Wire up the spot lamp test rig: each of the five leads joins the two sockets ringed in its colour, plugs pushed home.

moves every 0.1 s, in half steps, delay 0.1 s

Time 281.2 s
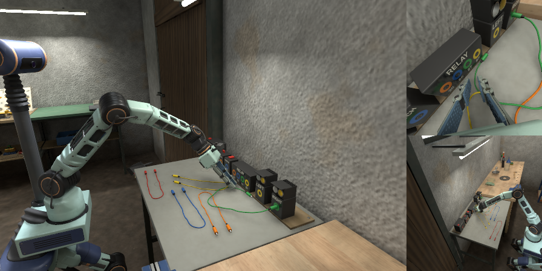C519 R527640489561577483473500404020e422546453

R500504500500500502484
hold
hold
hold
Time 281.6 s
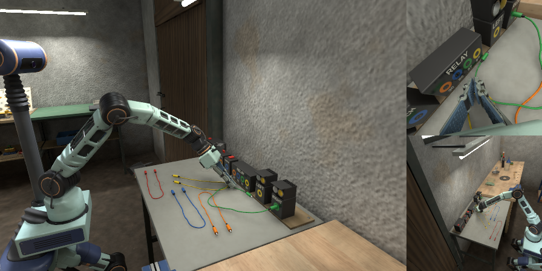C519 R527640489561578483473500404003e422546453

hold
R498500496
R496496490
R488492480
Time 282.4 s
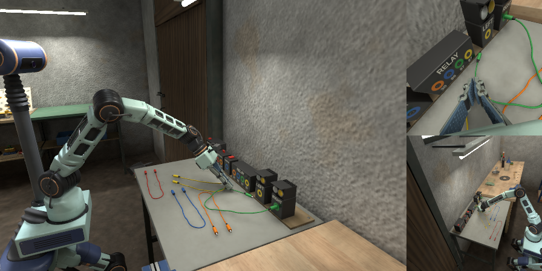C519 R521638483561578483473500404002e416541449

R472502478
R482502484
R490502494
hold
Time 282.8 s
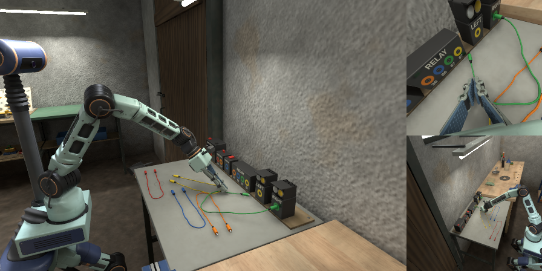C519 R516639479561578483473500404002e412538448

R500500498
hold
R500500500
hold
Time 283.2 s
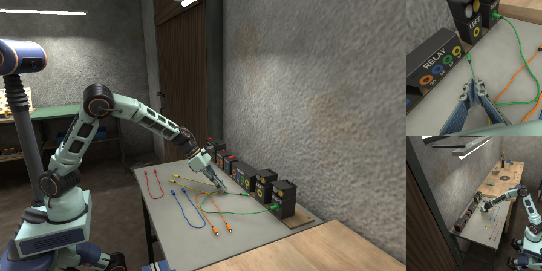C519 R516639478560578483473500404002e412538448

hold
R492498496
R482498492
R476498488
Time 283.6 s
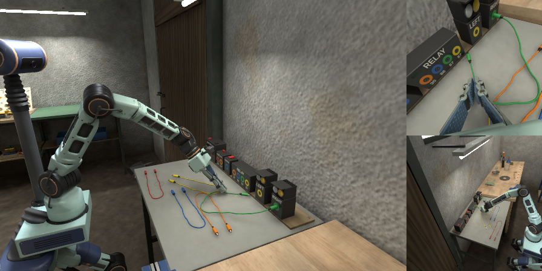C519 R515639478561578483473500404002e410537448

R476502488
R482502492
R492502496
R498500498
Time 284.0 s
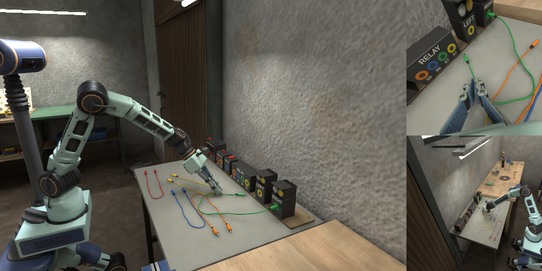C519 R510639476561578483473500404002e407535448

hold
hold
hold
R500500500500500500525
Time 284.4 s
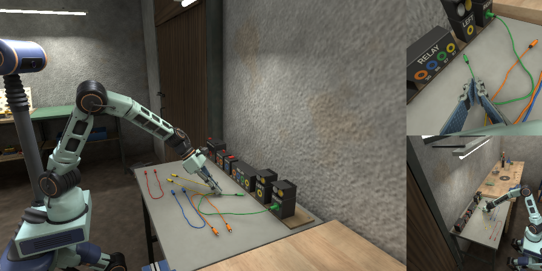C519 R510639476560578483473500404002e407535448

hold
hold
hold
hold
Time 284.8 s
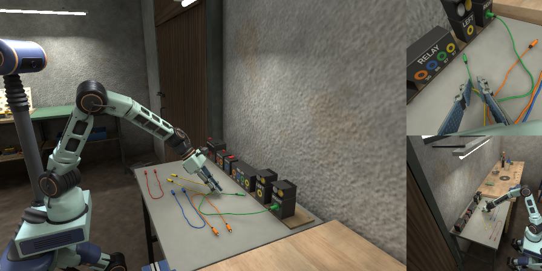C519 R510639476560578483473500404028e407535448

hold
R502494500
R508484500500498498500
R522472498500492498500
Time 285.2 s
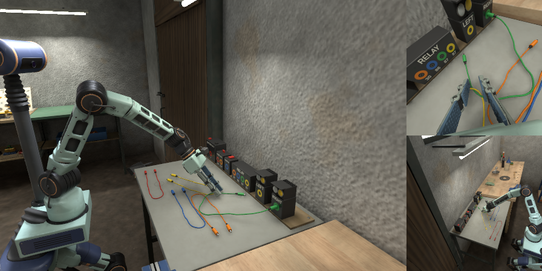C519 R511638476561578483473500404028e406535448

R536464496500484496500e498502476
R544466496500480496500e500504472
R540476496500480496500e504506478
R530486500500486496500e506506486
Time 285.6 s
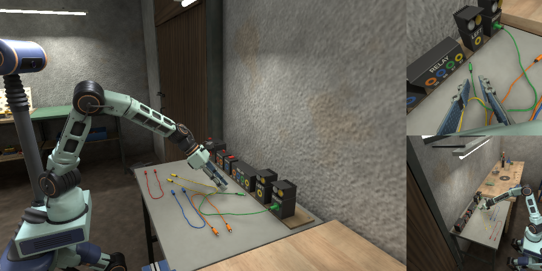C519 R518631475564576490485500401028e407536443

R522494498500492496500
R512498498
R506500498
R502498500500500500500
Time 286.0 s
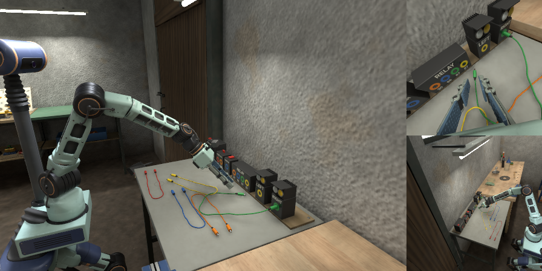C519 R522630475566575494490500400028e408536442

hold
hold
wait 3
R508504498500502500500
R516510498500506500500
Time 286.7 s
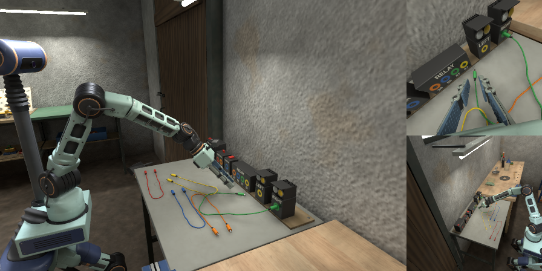C519 R523630475566575494490500400028e408537442

R526520498500514500500
R530528498498522500500
R528534498498520500500
R524536498500514500500
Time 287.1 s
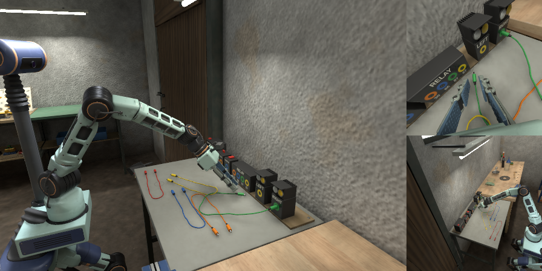C519 R528634474564575486479500402028e417542446

R514528498500508500500
R508522498
R502510500
R502508498
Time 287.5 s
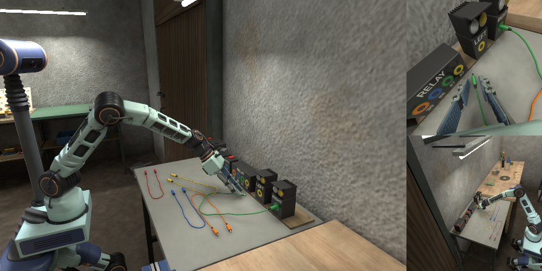C519 R531639474564575482474500404028e420545447

hold
hold
R500508498500500500490
R500508498500500500490
R502508498500500502490
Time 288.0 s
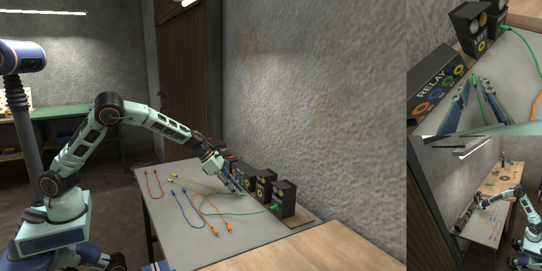C519 R531640474564575483474500404028e420545447

hold
hold
hold
R500508498500500500474
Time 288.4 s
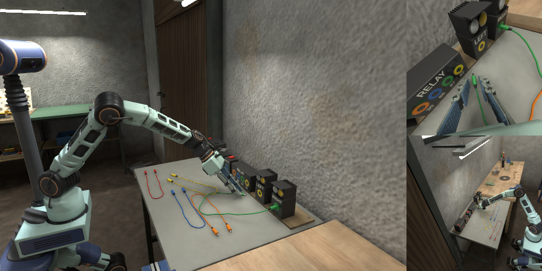C519 R531640474564575483474500403022e420545447

hold
hold
hold
hold
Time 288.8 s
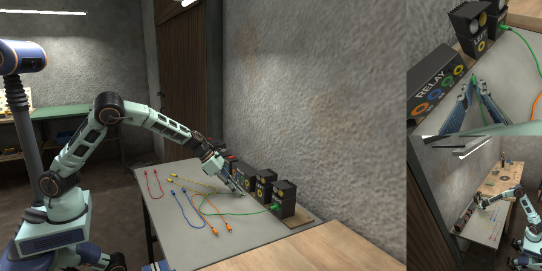C519 R531640474564575483474500404011e420545447

hold
R496498500
R488486502
R478460506500496500500e470478490
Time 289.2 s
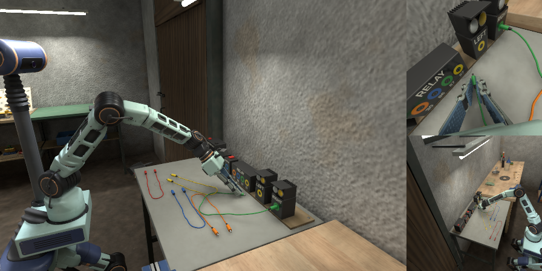C519 R530639474564575483474500403010e419544447

R466430512500488500500e448462484
R462424516500472502500e434456473
R468436518500452502500e438468453
R482460516500442502500e459490434
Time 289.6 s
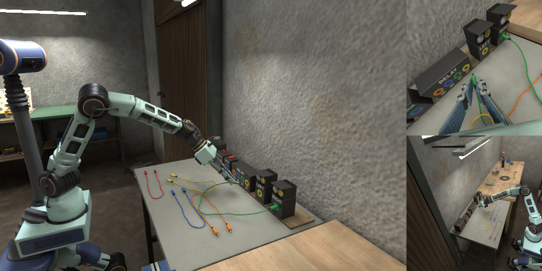C519 R523624477566575496495500400010e407536441

R494478514500442500500e485514418
R504492512502450500500
R508498506502462500500
R510502506502474500500
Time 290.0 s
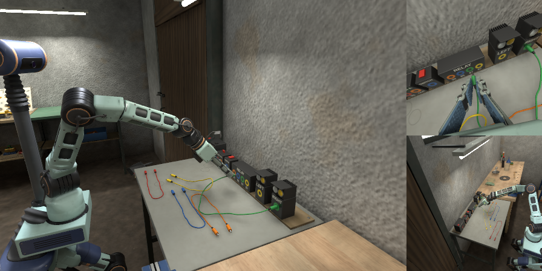C519 R523621480562576520531500405010e406541424

R508504506500484500500
R508504504500492498500
hold
hold
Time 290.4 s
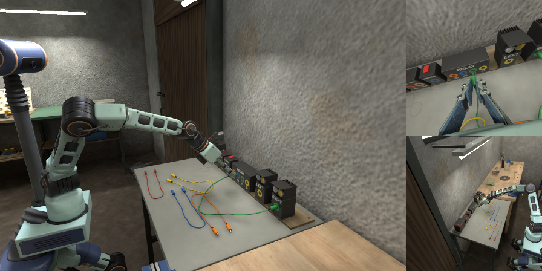C519 R524622481561575525538500408010e409545420

R500500500
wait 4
R504518502
R508536502
R516538504
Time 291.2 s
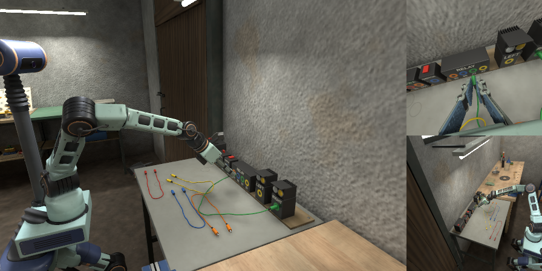C519 R525625481561575525538500408010e410546421

R520526508
R522514508
R522504508
R520498508
